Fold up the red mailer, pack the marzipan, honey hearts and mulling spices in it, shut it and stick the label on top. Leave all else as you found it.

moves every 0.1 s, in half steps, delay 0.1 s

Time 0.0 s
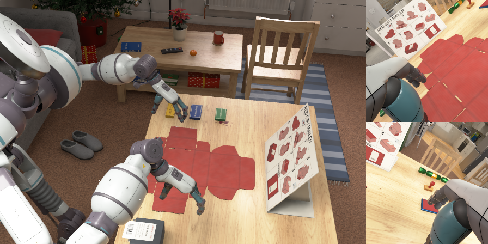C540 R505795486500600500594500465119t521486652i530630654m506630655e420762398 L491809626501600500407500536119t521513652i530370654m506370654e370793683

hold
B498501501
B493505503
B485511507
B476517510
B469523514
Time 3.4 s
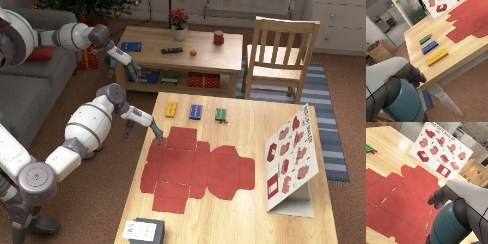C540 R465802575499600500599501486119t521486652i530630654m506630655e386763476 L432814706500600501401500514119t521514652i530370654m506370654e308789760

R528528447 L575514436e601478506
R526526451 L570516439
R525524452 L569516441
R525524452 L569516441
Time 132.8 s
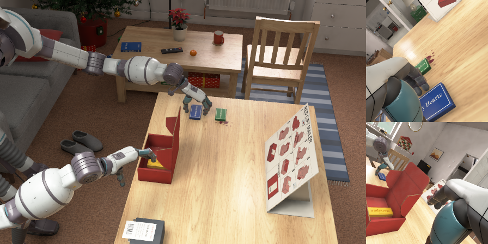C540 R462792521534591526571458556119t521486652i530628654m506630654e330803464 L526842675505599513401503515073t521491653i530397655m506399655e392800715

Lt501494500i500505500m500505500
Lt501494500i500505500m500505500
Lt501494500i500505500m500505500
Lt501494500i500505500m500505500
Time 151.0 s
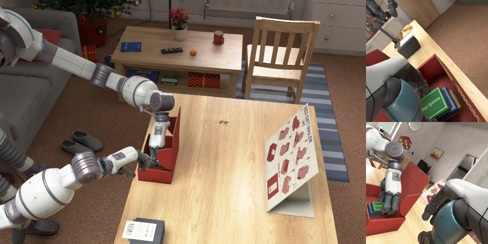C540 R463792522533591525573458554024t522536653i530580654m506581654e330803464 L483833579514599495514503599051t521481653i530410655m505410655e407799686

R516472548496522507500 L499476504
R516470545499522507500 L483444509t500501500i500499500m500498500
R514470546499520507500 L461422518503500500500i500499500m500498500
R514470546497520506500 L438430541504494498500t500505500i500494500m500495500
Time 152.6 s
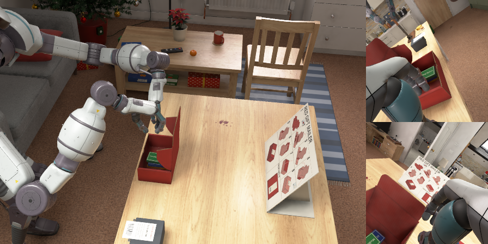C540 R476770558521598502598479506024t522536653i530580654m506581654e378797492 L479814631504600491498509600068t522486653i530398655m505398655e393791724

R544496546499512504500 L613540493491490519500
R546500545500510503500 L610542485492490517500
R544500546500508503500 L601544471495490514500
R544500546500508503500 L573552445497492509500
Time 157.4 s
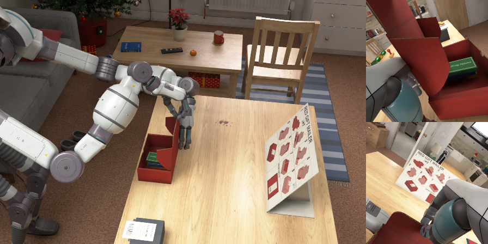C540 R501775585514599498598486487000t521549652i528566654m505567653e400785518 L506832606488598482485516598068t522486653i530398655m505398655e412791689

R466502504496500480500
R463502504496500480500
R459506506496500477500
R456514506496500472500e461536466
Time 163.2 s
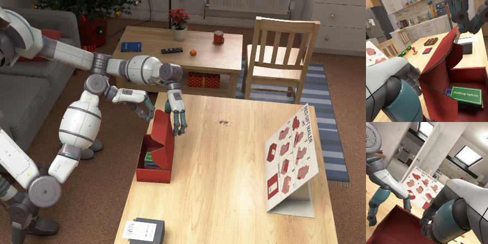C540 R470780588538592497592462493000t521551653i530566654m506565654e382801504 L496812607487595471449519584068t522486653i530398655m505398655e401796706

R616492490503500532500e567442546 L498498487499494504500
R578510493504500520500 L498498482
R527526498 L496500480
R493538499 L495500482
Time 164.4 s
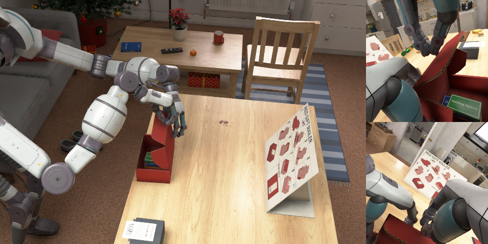C540 R489785587517599499598483493000t521551653i530566654m506565654e391795512 L494811601485594468443518580068t521486653i530398655m505398655e401797704

R500502500
hold
Lt500500499
hold
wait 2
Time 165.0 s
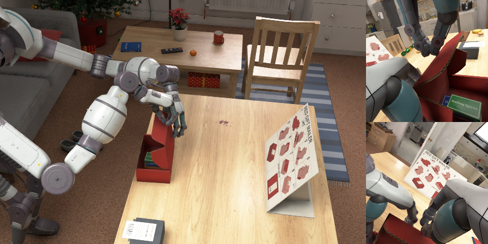C540 R489785587517599499598483493000t521551653i530566654m506565654e391795511 L494811601485594468443518580068t521487653i530398655m505398655e401797704

R466518501498500493500 L485500502498498493500t500500501
R431534504498502485500 L470502503499496486500
R408550508496500480500e432558462 L461508504498496482500
R410546509498500479500t501505498i500495498m500498499e431552460 L462506503497498483500
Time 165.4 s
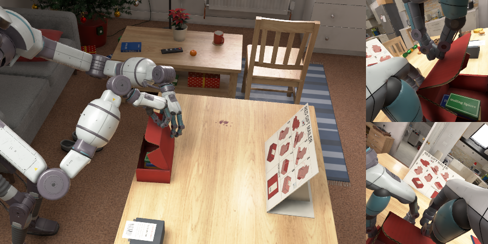C540 R481790587524597498597476492000t521552653i530566654m506565654e387799509 L491812602491594468442521579069t521487653i530398655m505398655e398799707

R428548507498500476500t501501499i500497499m500500501e431546463 L469510504498498487500
R446544505498500473500t501500500 L477508501500498492500
R456540503497500470500i500498499 L483508501500498492500
R456540503497500470500t501504499i499495499m500498499 L483508501t501499500
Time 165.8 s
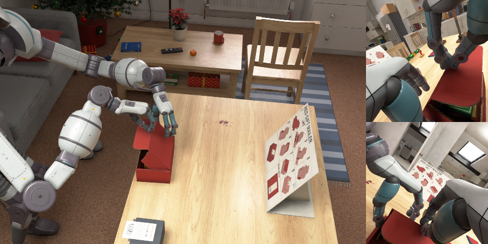C540 R468797588540591496591459493000t521552652i530566654m506565655e373808502 L485813602500594467443527578069t521487654i530398655m505398655e391802713

R462542503497500470500t502515494i499489495m501495497 L483508501500500494500
R468540503497500470500t501509497i499492497m500497498 L486506501500500494500t501498500
R473542502497500470500t501501500i500497499m500501500e438526478 L486508501
R473540502498500473500t500497501i500499500 L487508502500498497500t501498500
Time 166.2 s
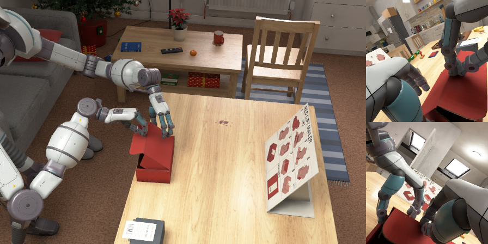C540 R462804589558581495581442493000t521554651i530566654m506564653e360816497 L482815603504594467444530578069t521487654i530398655m505398655e388804715

R483528501498500482500 Lt501498499
L497502500
Rt501503498i500496498m500499499 Lt501498499
R501504501t502514494i500489495m501495498
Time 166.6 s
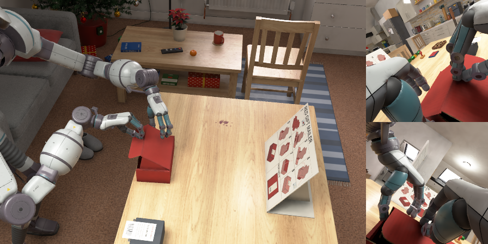C540 R459808589566574494574433494000t520552652i530566655m506565654e352819495 L481816603505594467444531577068t521487653i530398655m505398655e386805716

Rt504523489i499483492m501492496
Rt504520491i499485494m501493497 L501500501501506499500
Rt502512494i499491496m500496498 L503496506507518495500
Rt501505498i499496499m499499500 L506494508510528493500t501499501
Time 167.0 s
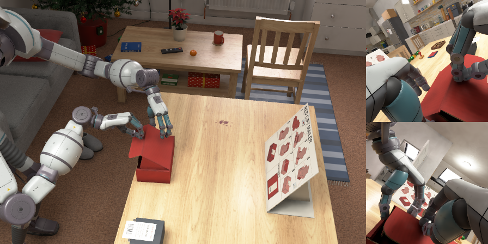C540 R459808589566575494574433494000t520555650i532564654m506563653e352819495 L481816603505594467446530579067t522486652i530398655m505398655e386804716

Rt500497500i499501500m499502500 L509490508512532492500t500500501
R497494500t500495501i500502501m499503501 L506494508512534492500t500501501
R492480500m500502501 L507490510512534492500
R483476501 L499496510512530492500
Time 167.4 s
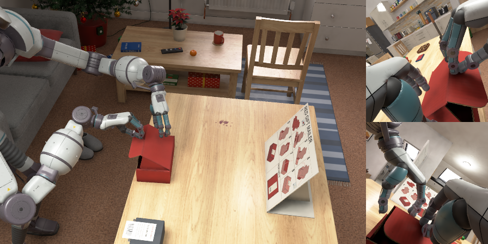C540 R459808589566575494574433494000t520552650i531566655m505565653e352819495 L482814605504597474467526591068t522486653i530398655m505398655e392799715

R470488503t502507498i499494498m501497499 L485498510510524495500
R470514503500500497500t503518494i499487495m501493497e478506491 L479504511506514497500
R485542502500500492500t504524490i498483492m501491496e468510490 L486502506503506500500
R507556498498500485500t503516493i499488494m500495497e464512491
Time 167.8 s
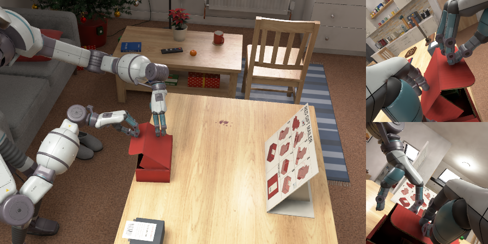C540 R454807590567574494574433494000t520554650i532564654m506564653e350820494 L480814607504598479481521596068t522486653i530397655m505398655e395796715

R518558498498500479500t501508497i498494497m500498499e465516497
R521548498498500476500t502506498i498495498e469514498
R517538497499500477500t503517493i497488494m501495497e475512501
R513530498499500483500t504521491i498484493m501493496 L500500500
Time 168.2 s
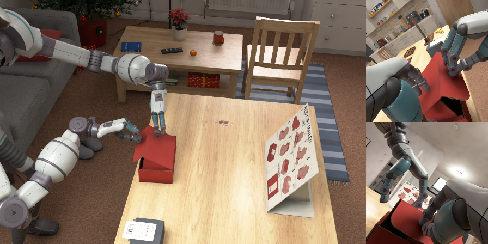C540 R457816589577564493563423495000t520555650i531565654m506564653e344822493 L479814607504598480481521596068t522486653i530398655m505398655e395796715

R513522498498500490500 L497502500
R514516499i498484493 L497502500
hold
Rt503517493i496486494m500494497
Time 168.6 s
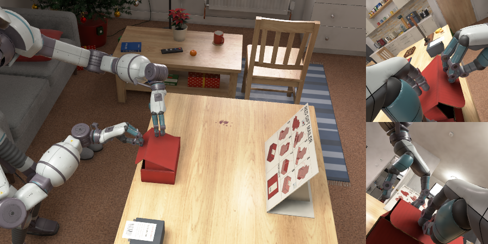C540 R459820589581559493559419495000t520557649i534563653m506564653e341824494 L479814607504598480481521596068t522486653i530398655m505398655e395796715

Rt502510496i496492497m500496499
Rt501503499i496497499m499499500
Rt500496501i498500500m499501500
R504494498500500503500t501494501i499502500m499504500 L524498495500502500500
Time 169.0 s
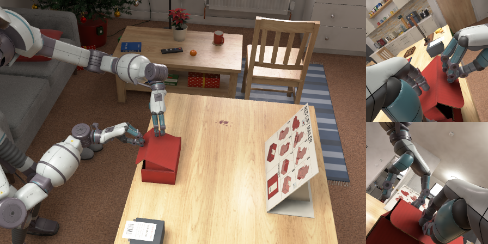C540 R459820589581559493559419495000t520555650i532565654m505564654e341824494 L479814607504598480481521596068t522486653i530398655m505398655e395796716

R507482498500500508500t500485502i501511502m499510501 L566496485501504501500
R510474498502502513500t500475502i501518502m500521502 L599502469503508506500
R513472498502502515500t500474502i500525501m501522501 L604518449506516511500
R513474498502500515500t501479501i499517499m501515500e531488502 L594532440506522514500
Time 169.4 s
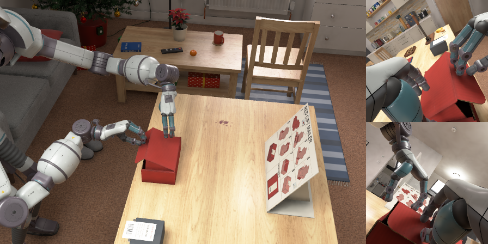C540 R460817589577563493563423494019t520538652i532578656m504579655e344823494 L492814604500598480485519597068t522486653i530398655m505398655e402794707

R513472498502500513500t502486501i498508499e531486502 L581532436508524515500
R511476500502500513500e528488505 L570536442508522512500
R513474501502502513500t502496500e529488507 L551556454507516510500
R514474499502502513500t502499500 L531578469505512507500
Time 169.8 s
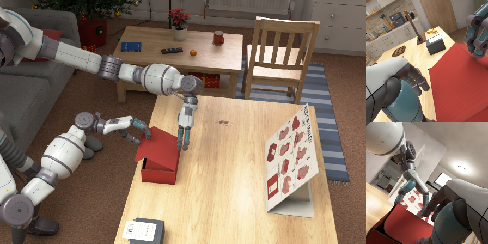C540 R463812589571571493570429494048t521521653i530590655m505589655e349821495 L507821592487598485499515599068t522486654i530398655m505398655e419784680

R517472499502502513500t502501500 L508564486
R518472501501500514500t501503501i499499500 L493528496
R518472501501500514500t501505501 L486502503
R518472501502502515500t500505501 L483498503501500499500
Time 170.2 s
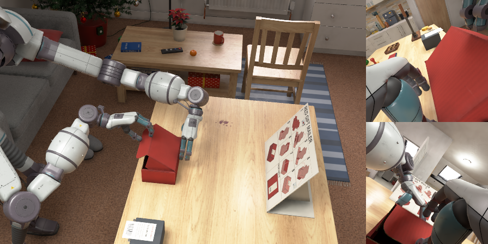C540 R466807589564577493577436492047t522522653i530589655m505589655e356818497 L509831589484598487502513599068t522486654i530398655m505398655e422782668

R521476498502502515500t500505500
R523476496501502514500t500504500
R524478498502502513500e540480510
R523478499502502513500t499503500
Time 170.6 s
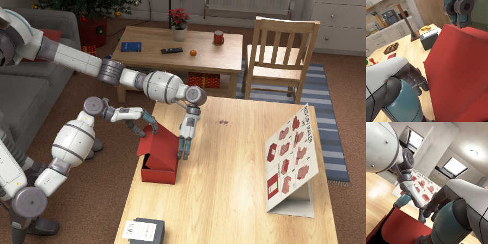C540 R469802588555583493583444491042t523527654i529589655m505589655e363815500 L507831590484598488502513599068t521486653i530398655m505398655e421783671

R515484498
Rt499501499
R500500500500500500500 Li500500499
Rt499500499 Lt501501499
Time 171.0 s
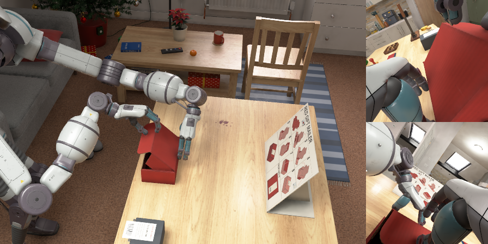C540 R472799588551586493585449490040t522529653i529589655m505589655e368813502 L507831590484598488502513599068t521486653i530398655m505398655e421784671

hold
R500502500t499499500 Li501499500
R500514500 Lt501500500
R501528499500498500500
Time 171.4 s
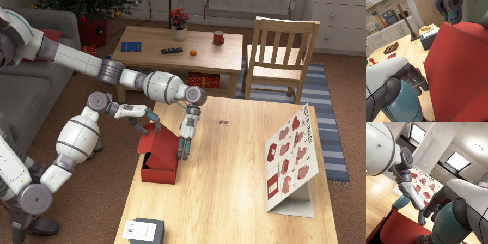C540 R471800588551586494585449490040t522528653i529589655m505589655e368813502 L507831590484598488502513599069t521487653i530398654m505398655e421784671

R507536498t499499500
R511536497
R514536497 Lt501500501i500499501
R514538497e490504496
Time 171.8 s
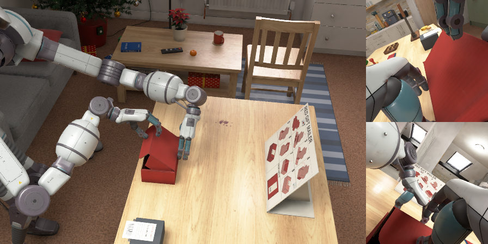C540 R473806588551586494586449491042t521526653i529589655m505589655e366814501 L507831590484598488502513599069t521487653i530398654m505398655e421784671

R513536498
R508538497t500502500
R503538497
R499538499t501504500 Li501500500
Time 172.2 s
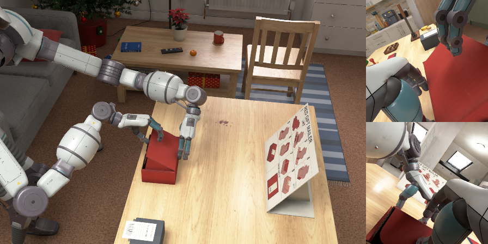C540 R474813588550586494586449491044t520524653i529589655m505589655e364816501 L507831590484598488502513599069t521486654i530397655m505398655e421784671

R496538499 Lt502500500
R496538499t501505500e483508495 L497502500
R499528499t501506500
Rt501506500
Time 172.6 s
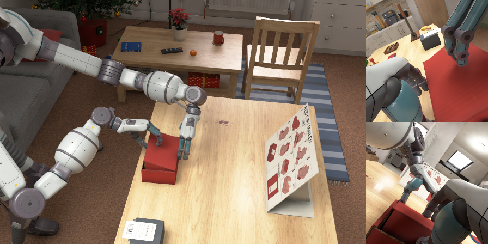C540 R473820588550586494586449491044t521525653i529589655m505589655e360818501 L507831590484598488502513599068t521486653i530397655m505398655e421784671

Rt501506500
Li501500500
Li501500499
Rt501505500
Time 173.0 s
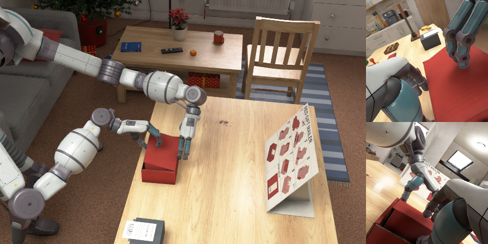C540 R472820588550586494586449491042t521526654i529589655m505589655e359818501 L507831590484598488502513599068t521486653i530397655m505398655e421784671

R501500499500500508500t501502500i500504500m500503500 Li501501499
R497496497502500521500t501497500i500507500m500507500 L500500500
R496494499504500531500t501494499 L510478510t503500499i501501500
R496494499504500537500t500495499e540478510 L523446522500498500500
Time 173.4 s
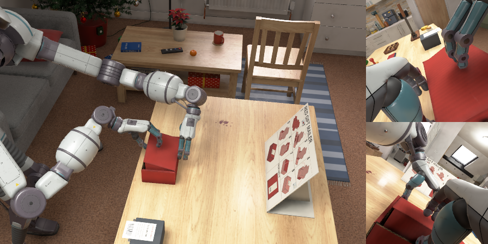C540 R472820588542590495590457490048t522525654i529594655m505594655e361817501 L507831590484598488502512599068t521486653i530398654m505398655e421784671

R494496500503498535500t500496500 L517424540503496497500t501500500i500500501
R492502503504498531500 L492428555505494494500t498500501e496486572
R489514503504500523500 L463448566512492490500
R490522502501500514500m501498500 L443462573515492487500t498500500
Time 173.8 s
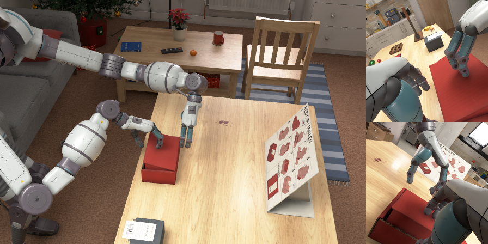C540 R470821588521598498597479490056t522520653i529596655m505598655e368814503 L508818598488599491500510600068t522486653i530398655m505398655e422779678

R493526502 L433474572516490485500
R494526500 L432476570518490484500
R496524502 L451482550514492488500
R497522500m500497499 L475492524
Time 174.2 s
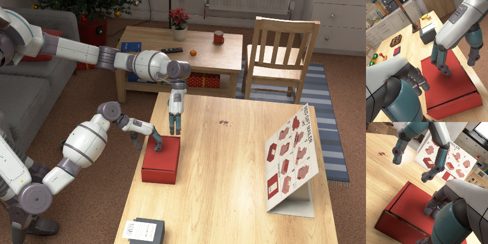C540 R468825588517598498598483490056t522520654i529596655m506597655e367815504 L496812613500600502493498600068t521486653i530398655m505398655e413782701

R500516500i501500499
hold
R501512499
hold
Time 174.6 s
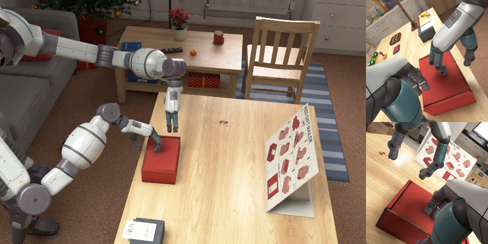C540 R468827588518598498598481490055t522520654i530596654m506595654e366816504 L494811614500600504492497600068t521486653i530398655m505398655e411783705

L501500501
R495500493500500500500t500503500i500498501m500498501
R479472475498500487500t500506500i500495501m500495501
R463450449496500475500t500509500i500491501m500492501e455492437
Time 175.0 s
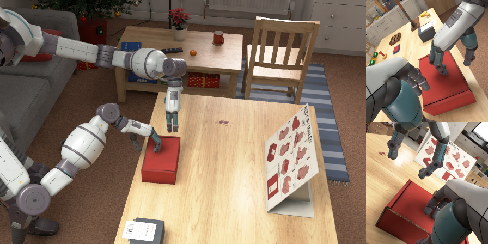C540 R467826588520598498598480490053t522521654i530596655m506595654e365816504 L495812614500600503492497600068t521486653i530398655m505398655e411782705

R449456423497500465500t499511500i500490500m500490500e421492405
R444480404497500462500t499504500i500494500m500495500e391490391
R441500396496500461500t500504500i500494500m500495500e370488390
R445500395496500461500t500501499i500497499m500499499e363478395
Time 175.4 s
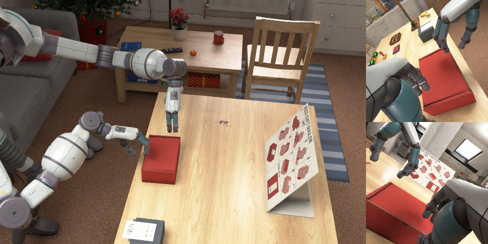C540 R458819572542591495590458491034t521530654i530586655m506585655e351815488 L494811614500600503492497600068t521486653i530398655m505398655e411783705

R446506393496500461500t501508498i500494498m500497499e361470403
R453506391494500462500t500502500i500499500m500498500e365462413
R465512388496500463500t500503500i500498500m500499500e375454425
R474516386496500466500t500507498i500495499m500498499e387452439
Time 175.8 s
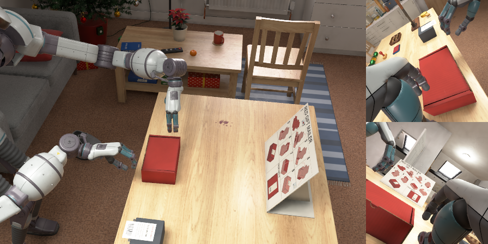C540 R449819551564576493576435493027t522535653i530581654m506582654e325809468 L495811614500600503492497600068t521486653i530398655m505398655e411783705

R482520385496502466500t500499500i500501500m499500500e399454450
R484518385495502468500e411458461
R484520385496502469500i500504501m500501501e421462470
R484520385496502469500e433466476
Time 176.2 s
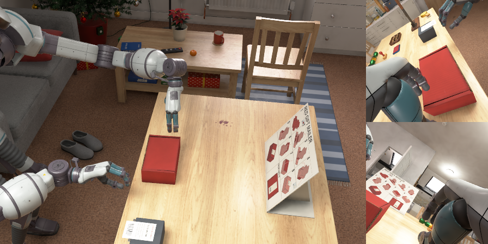C540 R446822528579560491560420494026t522535653i530582654m505582654e304800457 L495811614500600503492497600068t521486653i530398655m505398655e411783705

R486522386496502466500e447470481
R487522384496502466500e461474486
R489520383496502466500e473478488
R487522384496504469500e484484491
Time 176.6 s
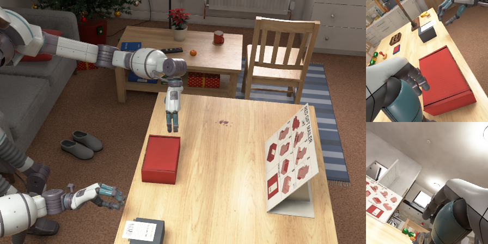C540 R444825505591541489541409495028t522534653i530582654m506583654e293793453 L495811614500600503492497600068t521486653i530398655m505398655e411782705

R487522384496504469500
R488518399496502472500
R492510438
R499504477500502494500
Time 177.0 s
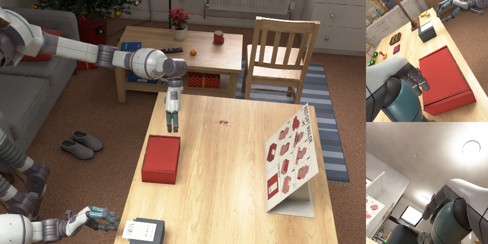C540 R441828484597522488522402497028t522534653i530582654m506583654e291790451 L495811614500600503492497600068t521486653i530398655m505398655e411783705

hold
hold
hold
hold
